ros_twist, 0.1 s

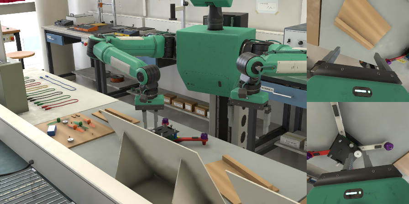R 557 -23 85, 0 0 -100, 54 -84 0, 30. L 564 384 171, 0 0 -100, -3 -100 0, 110. Base. Camera 1688 824 680, -76 -56 -33, -58 81 -4

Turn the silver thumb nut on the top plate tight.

right_twist: {linear: {x: -0.001, y: -0.001, z: -0.018}, angular: {x: 0.00, y: 0.00, z: 1.11}}
right_gripper: {position: 0.030}
left_twist: {linear: {x: 0.000, y: 0.000, z: 0.000}, angular: {x: 0.00, y: 0.00, z: 0.00}}
left_gripper: {position: 0.110}
cmd_vel: {linear: {x: 0.000, y: 0.000}, angular: {z: 0.00}}
